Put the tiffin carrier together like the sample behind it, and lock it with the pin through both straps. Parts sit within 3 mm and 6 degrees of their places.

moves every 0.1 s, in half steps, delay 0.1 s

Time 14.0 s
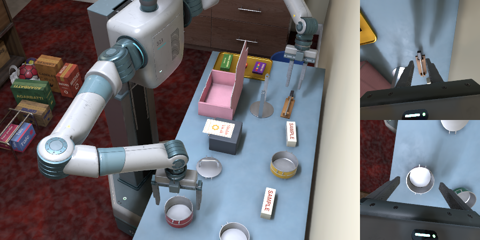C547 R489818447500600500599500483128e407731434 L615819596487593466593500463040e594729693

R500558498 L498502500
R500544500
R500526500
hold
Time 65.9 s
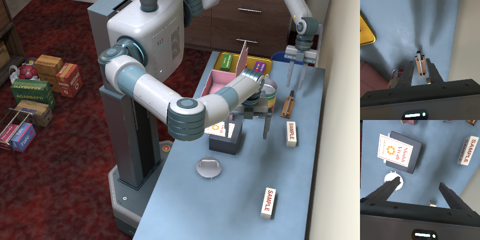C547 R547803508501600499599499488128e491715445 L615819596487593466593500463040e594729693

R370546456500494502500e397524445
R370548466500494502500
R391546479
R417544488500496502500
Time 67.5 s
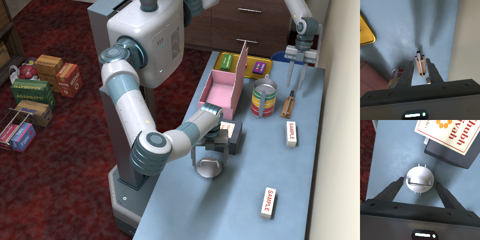C547 R518829499500600500600500494105e473732435 L615819596487593467593500463040e594729693

Re502508500
hold
hold
hold
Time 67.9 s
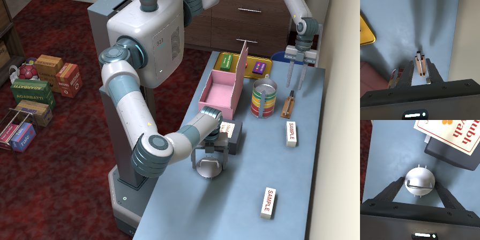C547 R518831499500600500600500494105e473733435 L615819596487593466593500463040e594729693

hold
hold
hold
R500500500
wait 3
R498502500500500500460
R498502500500500500460
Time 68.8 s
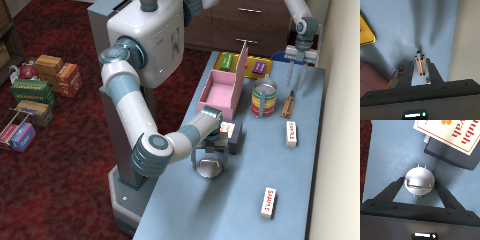C547 R518831499500600500600500494105e473733435 L615819596487593466593500463040e594729693

R498502502500500500460
R498502502500500500490
R498498502500500500490
R498480500500500500490
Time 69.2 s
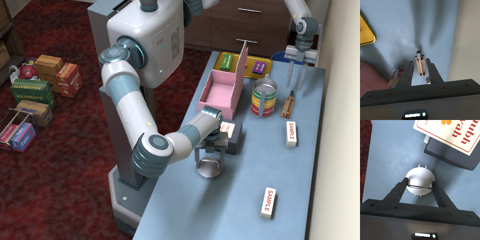C547 R518831499500600500600500493078e473733435 L615819596487593466593500463040e594729693

R500454500
R504418502500502500500
R510392506500504500500
R525376513498506500500e511412512
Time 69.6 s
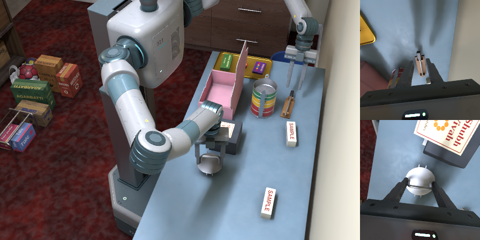C547 R519820499500600500600500493078e472726435 L615819596487593466593500463040e594729693

R537374522e529406525
R556382534496506500500
R570392545496506500500
R583408556496508500500
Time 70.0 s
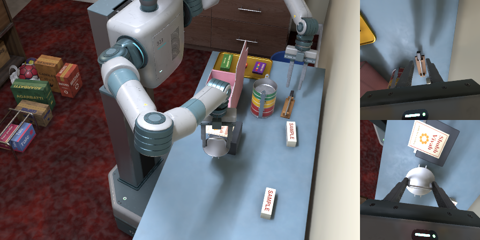C547 R528799504500600498599500489078e479711440 L615819596487593467593500463040e594729693

R589422568498508500500
R594436578498508500500e604450575
R596448586498506500500e606456583
R594456592496506500500e606460591
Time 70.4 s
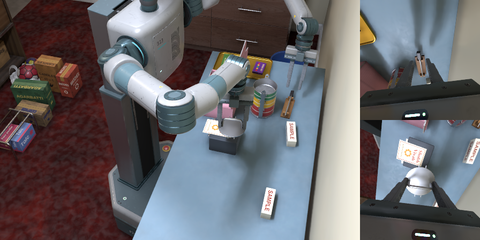C547 R543787516499600496599500485078e496702452 L615819596487593467593500463040e594729693

R593464598496508498500e602472593
R587470602496508498500e599476602
R583476606498508498500e593482606
R579482613498506498500
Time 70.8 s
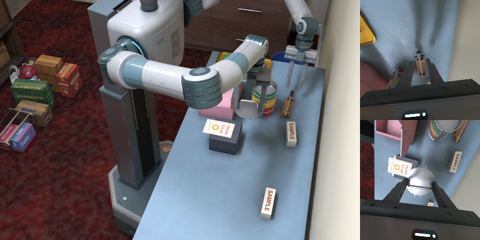C547 R559782533498600494598500480078e513697469 L615819596487593467593500463040e594729693

R575484617498506498500
R570488621498506498500
R564494623498508500500
R556500626498508500500
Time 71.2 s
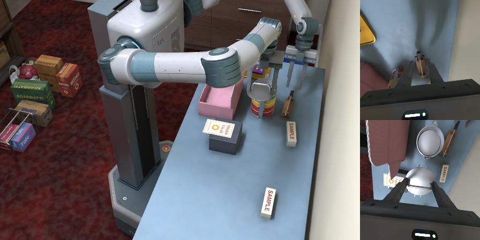C547 R571779553498600492597500476078e527697489 L615819596487593467593500463040e594729693

R548508626498506498500
R537522616498504498500e549514618
R527534603498504498500
R515542567
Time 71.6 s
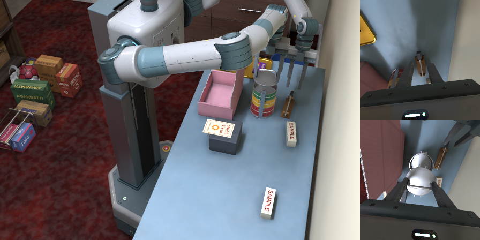C547 R579782573497599490596500473078e536699509 L615819596487593466593500463040e594729693

R506542534
R500530510
R498516500
hold
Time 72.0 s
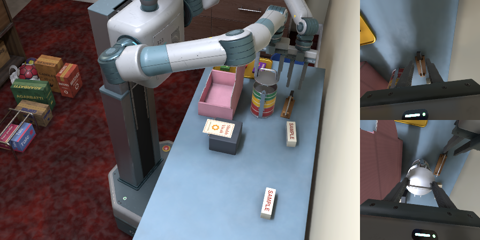C547 R580788578497600490596500472078e538702513 L615819596487593466593500463040e594729693

hold
hold
hold
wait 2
R496500498
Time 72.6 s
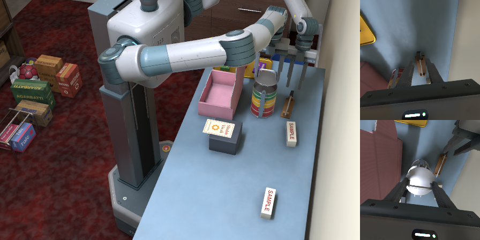C547 R580788578497600490596500472078e538702513 L615819596487593466593500463040e594729693

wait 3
R496508498
R494516496
R494522496
R496520498
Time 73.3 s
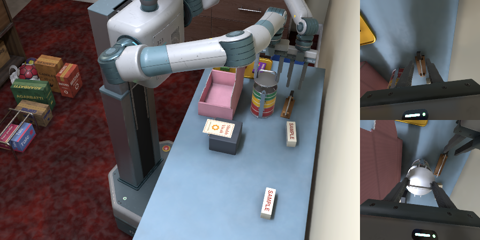C547 R580790577498600490596500472078e538703513 L615819596487593466593500463040e594729693

R498516504
R500512508502500500500
R500512506506500498500
R498512502512500495500
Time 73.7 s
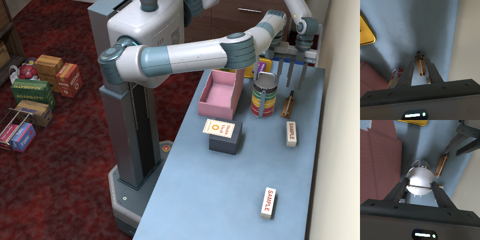C547 R580792578497600491596500472078e539705513 L615819596487593466593500463040e594729693

R496514498514500495500
R496516496514500495500
R496520496510500498500
R496520498
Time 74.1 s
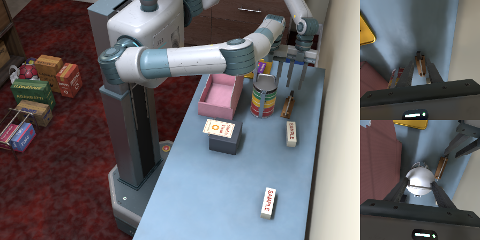C547 R580795578500600499596500472078e538708507 L615819596487593466593500463040e594729693

R496520498
R496520500
R498520500
R496520498
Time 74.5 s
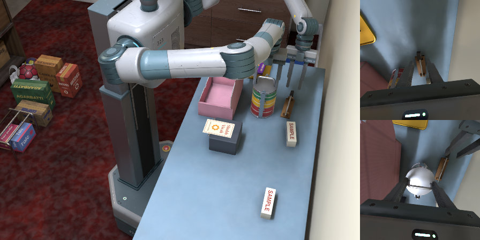C547 R580798578500600500596500472078e538710507 L615819596487593466593500463040e594729693

R496518498
hold
R496508498
R496502498
R496500498
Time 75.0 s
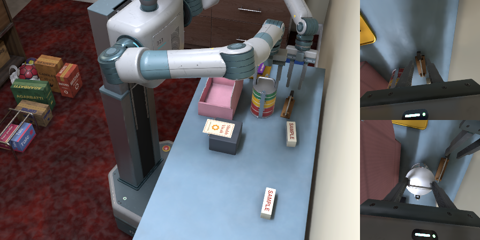C547 R580798578500600500596500472078e538710507 L615819596487593466593500463040e594729693

hold
hold
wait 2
L496514498
L496530498
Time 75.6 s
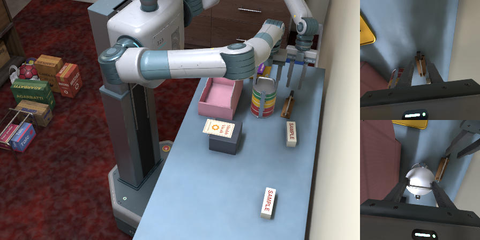C547 R580798578500600500596500472078e538710506 L615819596487593466593500463040e594729693

L494546498500502500500
L496554498
L496548500
L496538500
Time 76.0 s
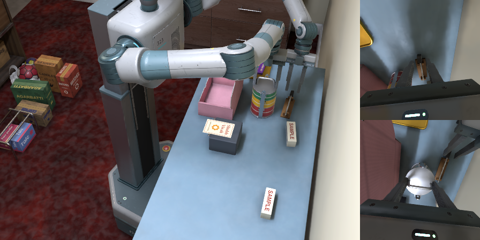C547 R580798578500600500596500472078e538710506 L615826595486593467593500462040e596732691

L496522500
hold
hold
L498500500502500498500
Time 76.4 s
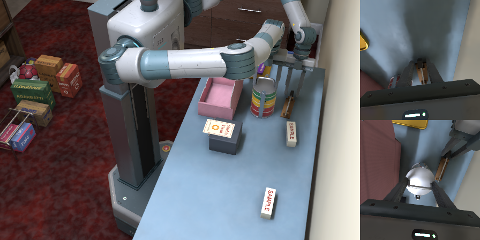C547 R580798578500600500596500472078e538710507 L615830596486593466593500462040e596733690

hold
hold
L498500498500500500500
R498500498500500500519 L498500498500500500460
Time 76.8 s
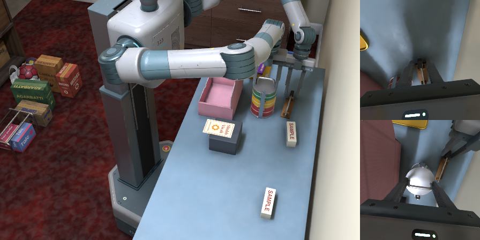C547 R580798578500600500596500472078e538710507 L615830596487594467593500462040e596733690

hold
hold
R496502500
R496490500
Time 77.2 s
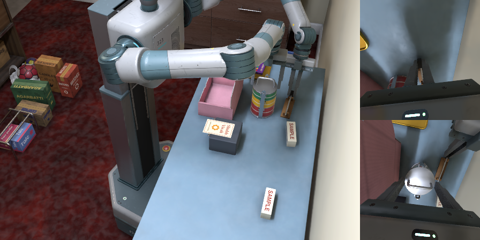C547 R580798577500600500596500472097e538710506 L615830595487594467593500462013e596733690

R496470500
R498436500
R498402498
R498376498 L498490500
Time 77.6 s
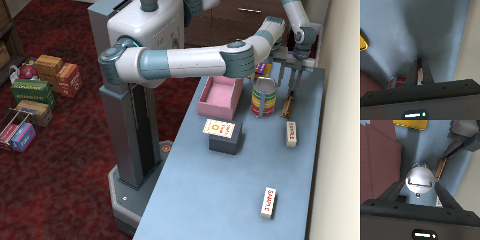C547 R580792578500600500596500472097e537705506 L615830595487594467593500462013e596733690

R494364498 L498468500
R488362499e472424503 L498436494
R482362499e468420503 L495406486e494462506
R464368498 L493388468e502454492
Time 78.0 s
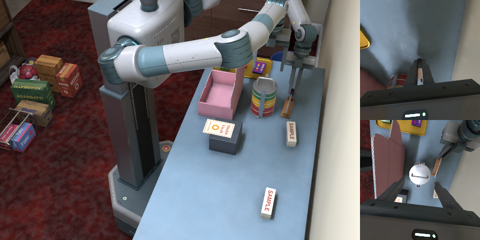C547 R579769577500600500596500472097e533692506 L615824595487594467593500462013e595730692

R440380495 L488384447e511452475
R412404492 L481394425500502500500e522454451
R387434489 L476410409500506500500e529452433
R369466490 L470432405500518500500
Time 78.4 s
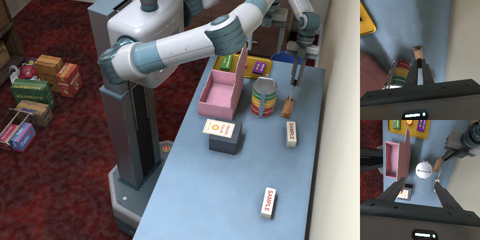C547 R569750577501600500596499472097e525680502 L613805586487594467593500462013e598722685

R361490488 L468452415500536500500
R357506488 L467466429500552500500
R359516488 L465476442500560500500
R373520490 L466480446498564500500
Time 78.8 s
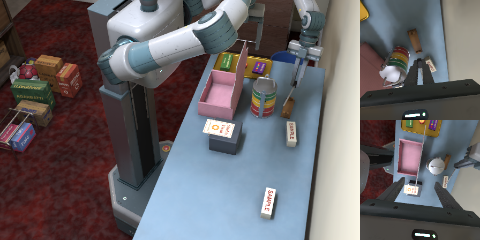C547 R547747575501600499596499472097e517674495 L608797572480594471582500443013e603718671

R395520491e471480475 L466484449498564500500
R428514493 L468486453500566500500
R460510498 L468490455500564500500
L468490457500564500500e514492413
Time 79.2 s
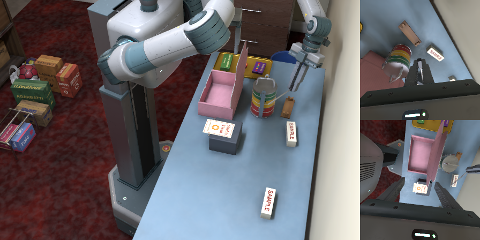C547 R531750574501600499596499472097e513671492 L603794564471594480556500417013e607718658

L466492459500564500500
L466492461500566500500
L466492463500566500500
L466494463500566500500
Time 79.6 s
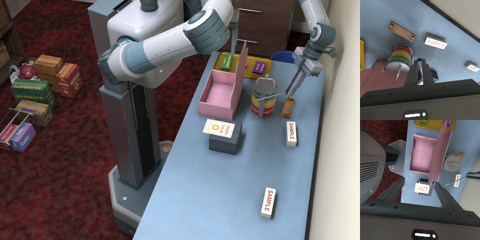C547 R530750574500600500596500472097e513671492 L598792557465593492521500402013e608718643

L466494465500564500500
L466494465500564500500
L466494467500564500500e494496416
L468496467500564500500e490492416
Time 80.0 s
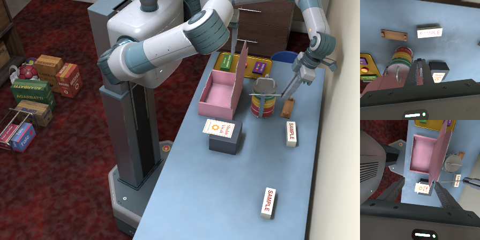C547 R530750574500600500596500472097e513671492 L593791551465593506483500401013e608718629

L467496469500564498500e488492418
L467498469500566498500
L464496468500566500500
L464500468500566500500
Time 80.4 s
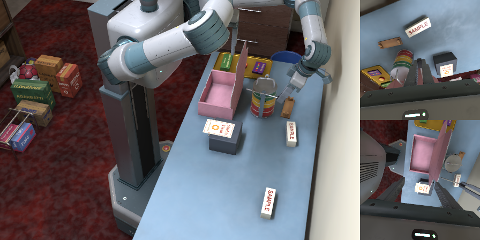C547 R530750574500600500596500472097e513671492 L588790546470594518447500415013e606717616

L466500467500564500500
L465500470500564500500
L463500470500564500500e477494431
L461502470500564500500
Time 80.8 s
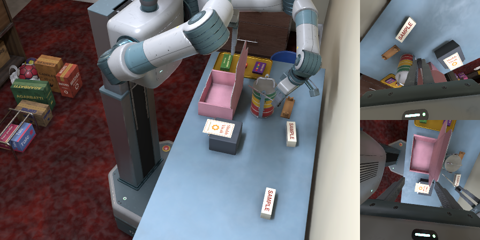C547 R530750574500600500596500472097e513671492 L582790540478593529420500441013e603718604

L461502470500564498500
L459504470500564500500
L457506468500566500500
L455510468500566500500
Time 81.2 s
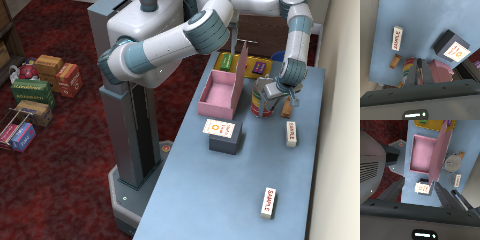C547 R530750574500600500596500472097e513671492 L576790535491593535403500474013e599717593

L453514468498564500500e469500439
L455522472500560500500
L461530478500554500500
L473536485500542500500
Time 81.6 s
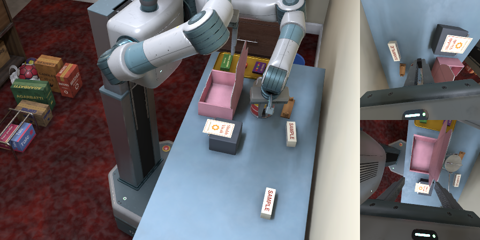C547 R530750573500600500596500472097e513671492 L568793530504593536401500511013e594718584

L484538493498528500500
L492532498
hold
hold
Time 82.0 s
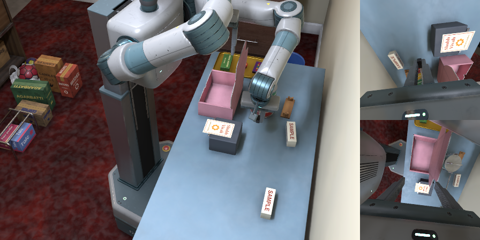C547 R530750573500600500596500472097e513671492 L566799528509594534404500527013e593721581

L498502500500500500500
hold
hold
hold
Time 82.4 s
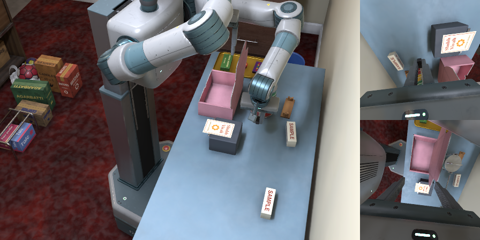C547 R530750574500600500596500472097e513671492 L566799528509594534404500527013e593721581

hold
R498502502
R498502504
hold
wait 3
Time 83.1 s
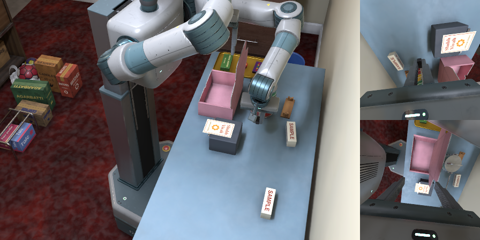C547 R530750574500600500596500472097e513671492 L566799528509594534404500527013e593721581

L500500508
L503500514
L503500520
L503502524
L505502528
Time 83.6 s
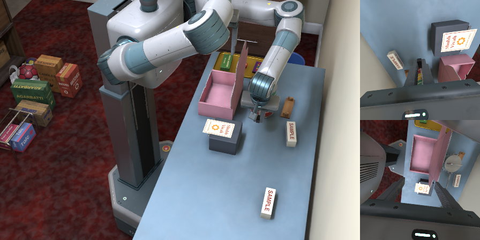C547 R530750574500600500596500472097e513671492 L566799531509594534404500527013e594721584

L510502536
L512500544
L512500551
L513500555
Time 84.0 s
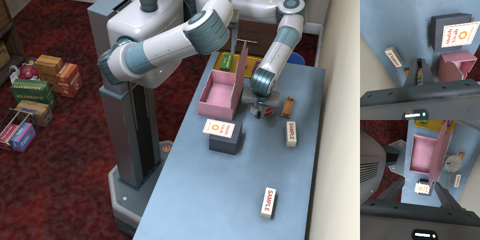C547 R530750574500600500596500472097e513671492 L569799537509594534404500527013e598720590

L513500557e522490551
L515500557
L515500557
L515500557
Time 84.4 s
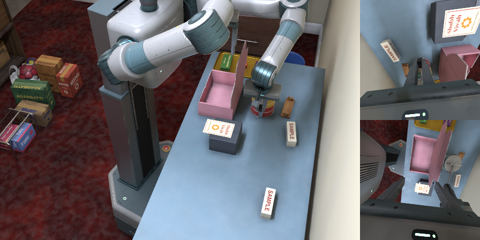C547 R530750574500600500596500472097e513671492 L571799547509594534404500527013e601719598

L513502557
L512502549
L508502540
L507500530
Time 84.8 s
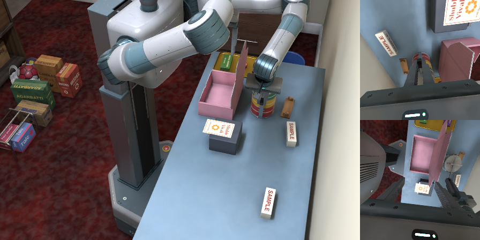C547 R530750574500600500596500472097e513671492 L574799555509594534404500527013e604719607

L505500526
L505500526
L505500528
hold
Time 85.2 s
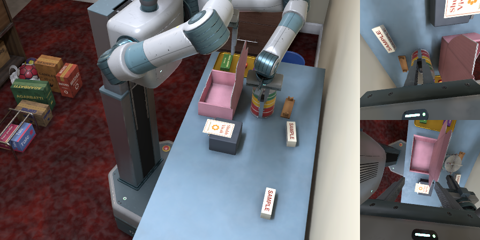C547 R530750574500600500596500472097e513671492 L575799560509594534404500527013e605719611

hold
L498502504
hold
hold
